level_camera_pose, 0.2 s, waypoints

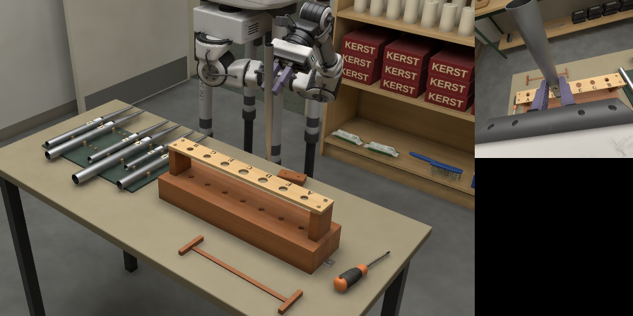R 88 562 1273, -50 59 -63, -79 -1 61, 21. Base. Camera 933, 1 51 86, 100 -1 0
R522640568450559437421499561021 B500500500

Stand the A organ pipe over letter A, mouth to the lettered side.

R532636556448554434421499562015
